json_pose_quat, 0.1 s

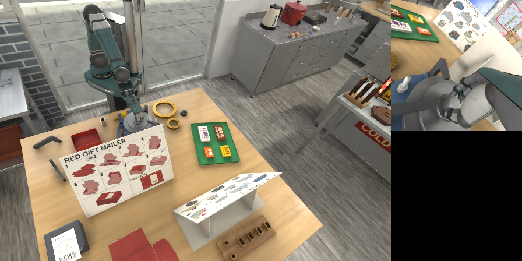R 341 477 129, 0 1 -100, 54 84 1, 19, tips 15 29 124, 24 64 125, 5 62 125. Base. Camera 980 984 1007, -63 -17 -76, -41 90 13
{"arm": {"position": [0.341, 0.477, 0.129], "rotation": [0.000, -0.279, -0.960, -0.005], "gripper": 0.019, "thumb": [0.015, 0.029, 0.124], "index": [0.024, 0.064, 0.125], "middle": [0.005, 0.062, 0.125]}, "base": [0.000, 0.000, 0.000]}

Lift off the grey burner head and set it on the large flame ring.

{"arm": {"position": [0.340, 0.460, 0.131], "rotation": [-0.002, -0.287, -0.958, -0.013], "gripper": 0.004, "thumb": [0.018, 0.058, 0.112], "index": [0.021, 0.049, 0.120], "middle": [0.006, 0.048, 0.118]}}
